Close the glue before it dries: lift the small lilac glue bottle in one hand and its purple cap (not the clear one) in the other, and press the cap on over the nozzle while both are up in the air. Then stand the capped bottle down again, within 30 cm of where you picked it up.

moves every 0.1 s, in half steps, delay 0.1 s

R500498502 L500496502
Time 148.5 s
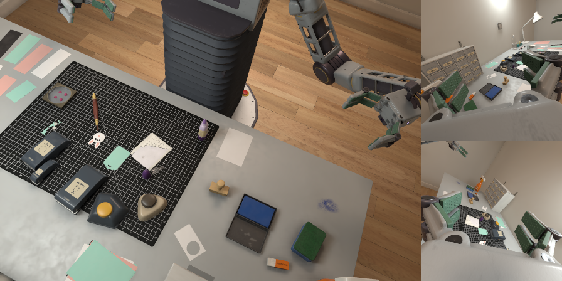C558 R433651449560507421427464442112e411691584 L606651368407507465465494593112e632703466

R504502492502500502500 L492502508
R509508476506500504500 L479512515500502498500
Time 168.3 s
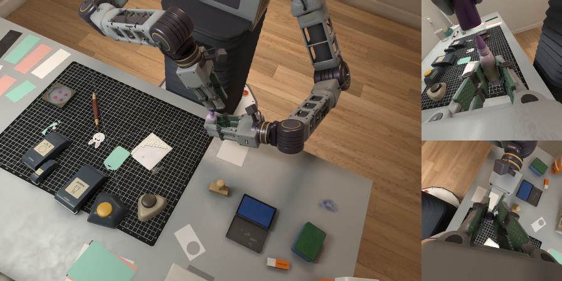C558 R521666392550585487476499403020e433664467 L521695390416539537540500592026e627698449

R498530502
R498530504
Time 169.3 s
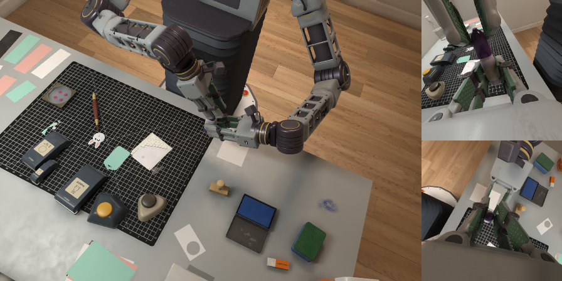C558 R520676392552584486476498403020e432669470 L521696390416540536540500592026e627698449

R500502502
R500492502e500488494
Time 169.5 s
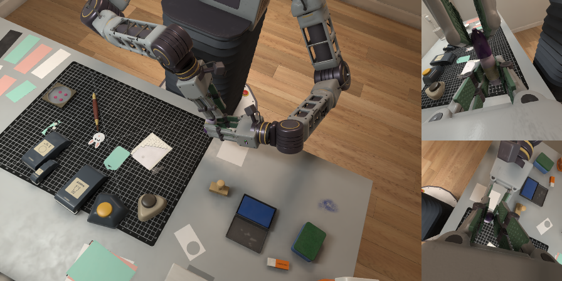C558 R520676392552585486476498403020e432669470 L521696390416540536540500592026e627698449

R500488504
R500486504
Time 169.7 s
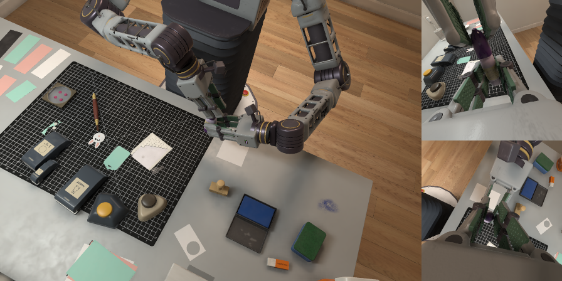C558 R520674391551585486476498403020e431668469 L521695390416540536540500592026e627698449

hold
hold
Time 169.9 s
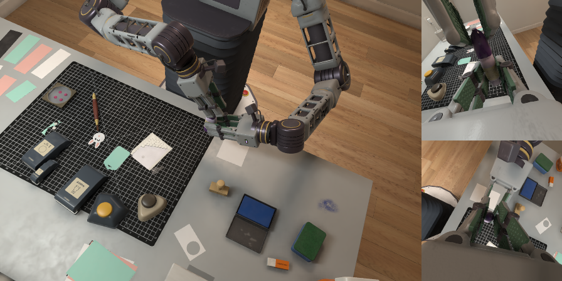C558 R520674392551585486476498403020e431667469 L521694390415539536540501592026e627698449

hold
R500492504500500500520
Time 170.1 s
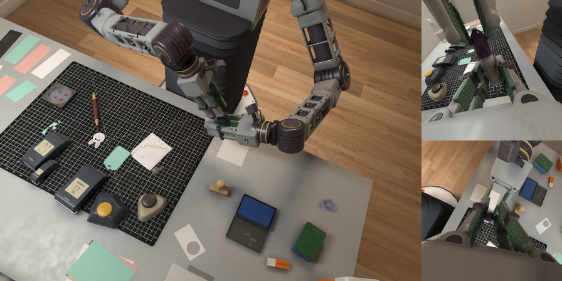C558 R521674392551585486476498403020e431667469 L521694390415539536540501592026e627698449

hold
hold
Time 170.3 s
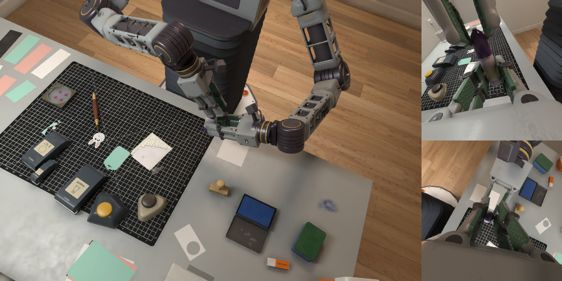C558 R521673392551585486476498403030e431667469 L521695390415539537540501592026e627698449

R498498502
hold
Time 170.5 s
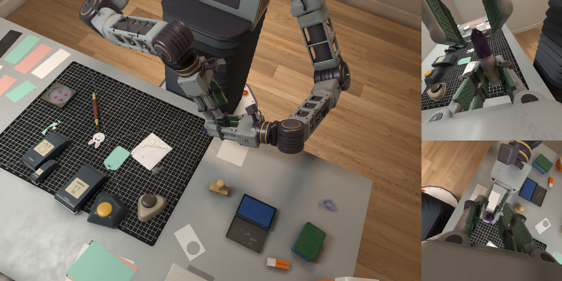C558 R521673392551585486476498403040e431667469 L521695390416539537540501592026e627698449

hold
R494492504
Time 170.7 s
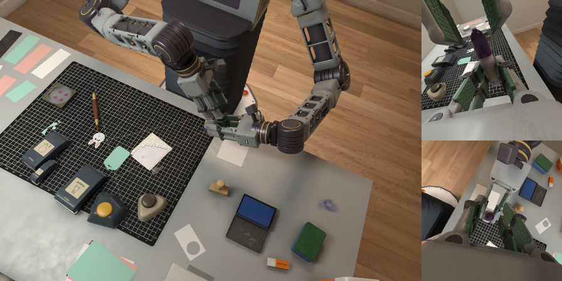C558 R521673392551585486476498403040e431667469 L521695390416539537540500592026e627698449

R484486507
R465472515500500500503 L496502508
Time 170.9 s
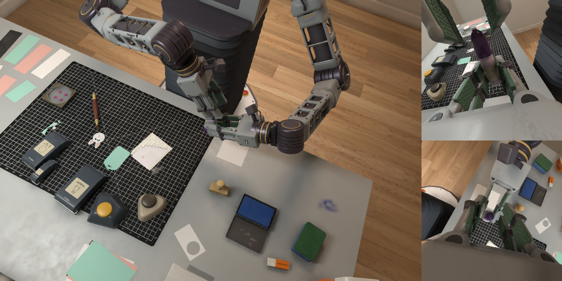C558 R519672392551585486476498403040e431667469 L521695390416539537540500592026e627698449

R445460526500500500503 L489514518
R431454536500500500516 L483536527502500500500
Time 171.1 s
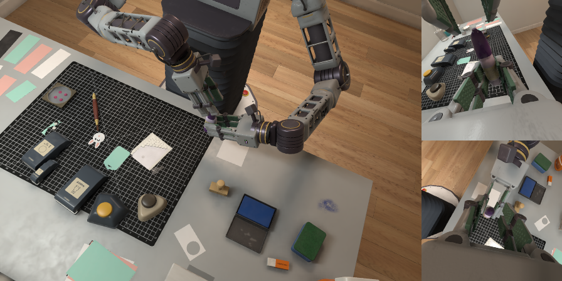C558 R514669394551585486476498403043e427666471 L520697392416539537540500592026e627699450

R425454542 L477560533
R431458542500500500523 L481574531
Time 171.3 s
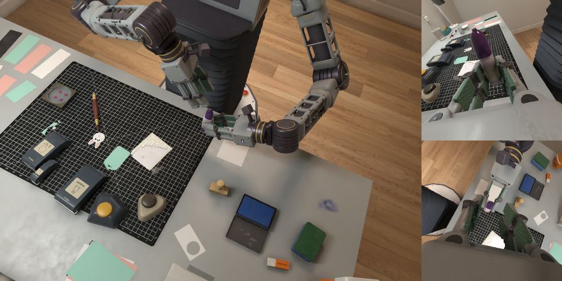C558 R506664398551585486476498403055e422666474 L518703395416539537540499592026e627701453

R439466540 L487574522500500498500
R453474532502498500505 L496560512
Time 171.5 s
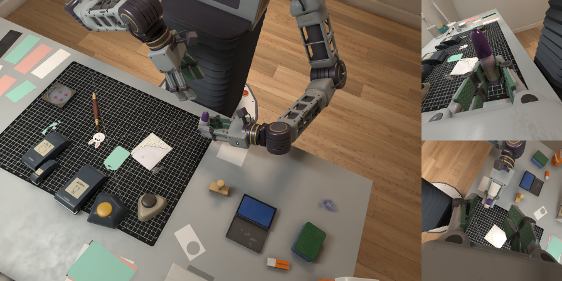C558 R500660403551585485476497403067e417666477 L516711397416539537540499592026e626703456

R467482523 L498540506
R484490513 L500522502
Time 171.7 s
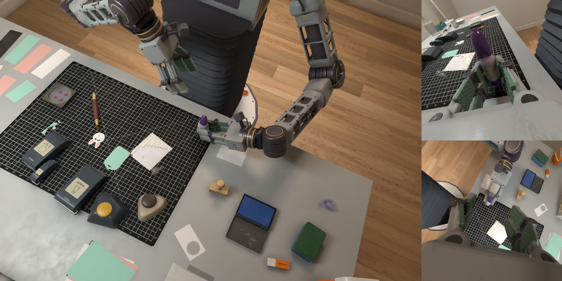C558 R496659405551585486476498403070e415666478 L516716398416539537540499592026e626704457

L500508502500500500500
R498498504500500500500 L500502502
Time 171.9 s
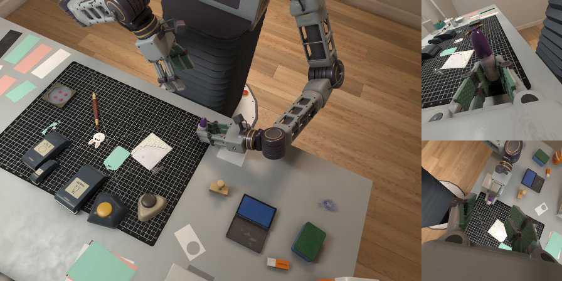C558 R495658405551585486476498403070e414666479 L516717398416539537540499592026e626704457

hold
hold
hold
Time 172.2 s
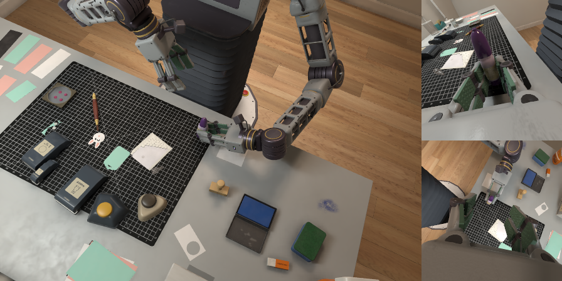C558 R495659405551585486476498403070e414666479 L516717398416539537540499592026e625704457

L500498502500500500500
hold
hold
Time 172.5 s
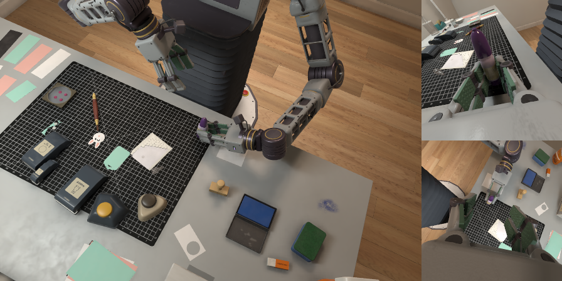C558 R495659405551585486476498403070e414666479 L516717398416538537540499592026e625704457

R500496504
L500496502
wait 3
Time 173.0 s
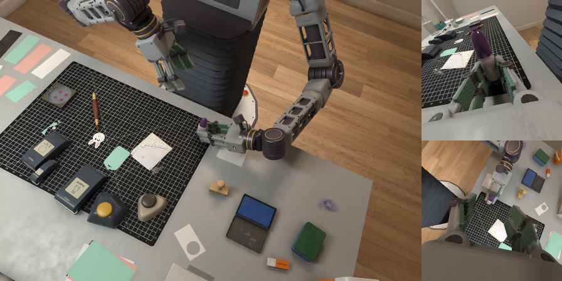C558 R495658405551585486476498403070e414666479 L516717398416538537540499592026e625704457

L500496502500500500523
hold
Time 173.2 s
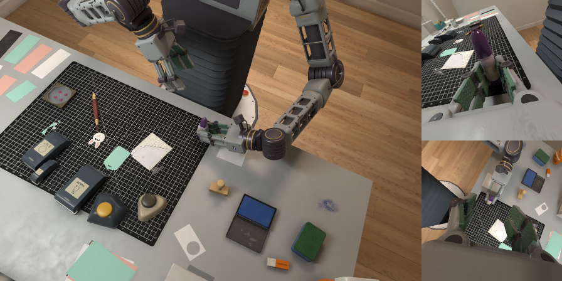C558 R495658405551585486476498403070e414666479 L516717398416538537540499592028e626704457

hold
hold
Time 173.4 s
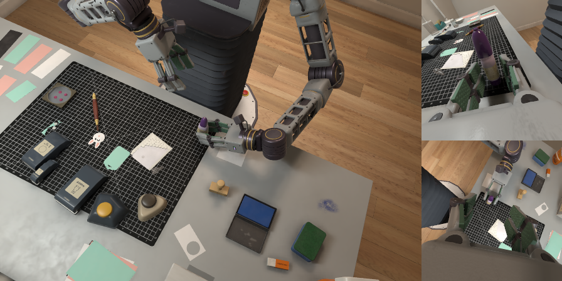C558 R495658405551585486476498403070e414666479 L516717397416538538540499592049e626704457

L500496502
L510494498500500498500
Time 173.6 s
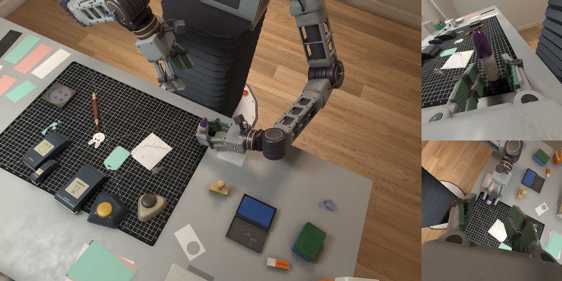C558 R495658405551585486476498403070e414666479 L516717397416538538540499592049e626704457

L526488491500500498503
L549472480
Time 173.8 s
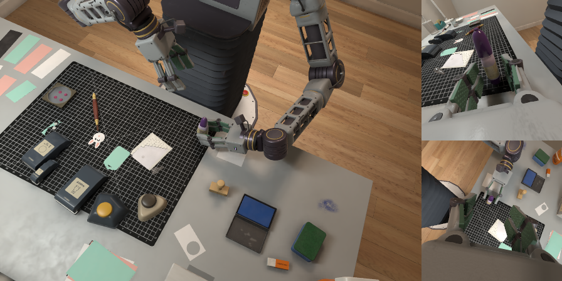C558 R495658405551585486476498403070e414666479 L519716396416539537540499592051e627703457

L567456472500500500509
L573442470
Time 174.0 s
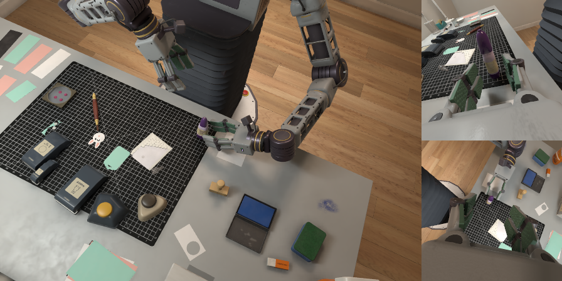C558 R495658405551585486476498403070e414666479 L526712393416539537540499592059e630701456

L569438474500500500508
L555436480
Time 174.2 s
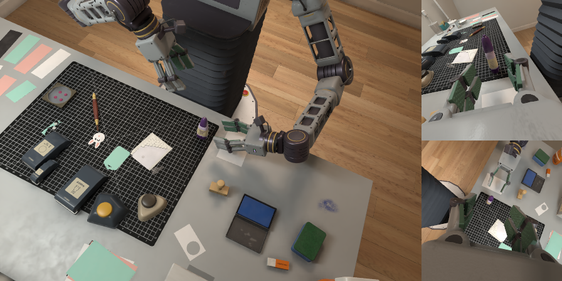C558 R495658405551585486476498403070e414666479 L534706390416539537540499592066e633698455

L543442483500500500503
L526456489
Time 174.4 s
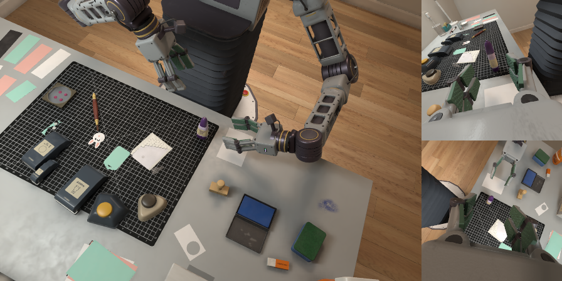C558 R495658405551585486476498403070e414666479 L538700388416539537539499592069e635695454

L514472496
L506484500500502500500
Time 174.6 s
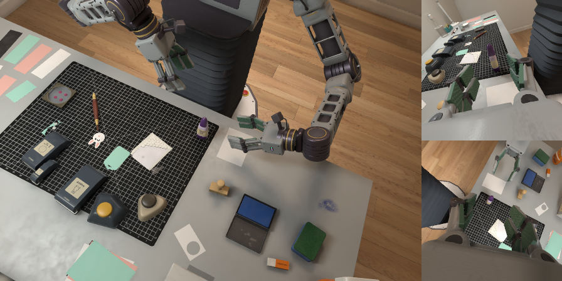C558 R495658405551585486476498403070e414666479 L540697387416539537539499592069e636694453

hold
hold
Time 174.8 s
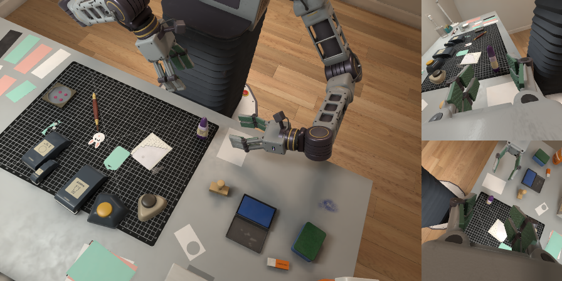C558 R495658405551585486476498403070e414666479 L541697387416539537540499592069e636694453

hold
hold
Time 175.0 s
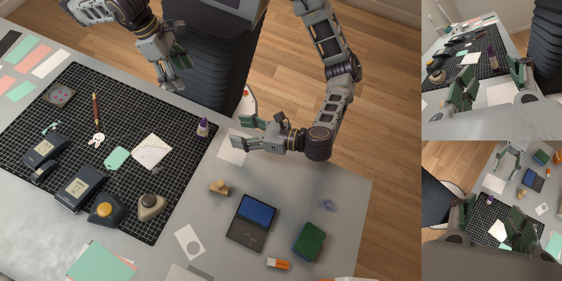C558 R495659405551585486476498403070e414666479 L540697387416539537540499592069e636694453

hold
hold
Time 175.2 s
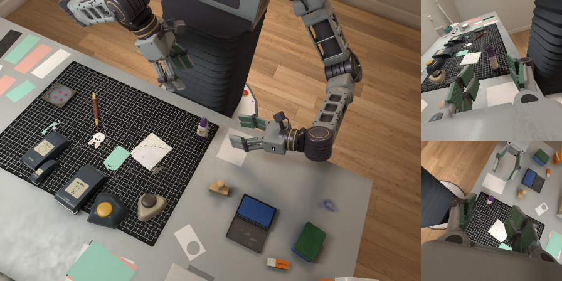C558 R495658405551585486476498403070e414666479 L540697387416539537540499592069e636694453

hold
hold
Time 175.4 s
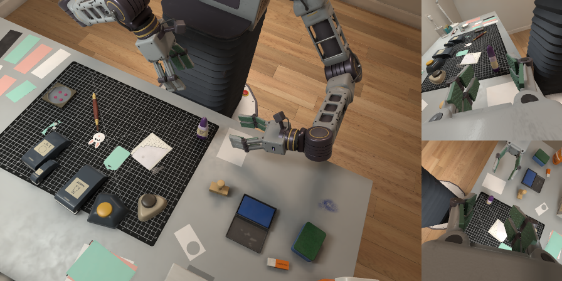C558 R495658405551585486476498403070e414666479 L540697387416539537540499592069e636694453

hold
hold
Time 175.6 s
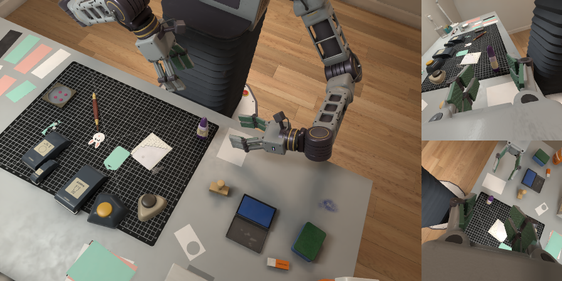C558 R495658405551585486476498403070e414666479 L540697387416539537540499592069e636694453

done
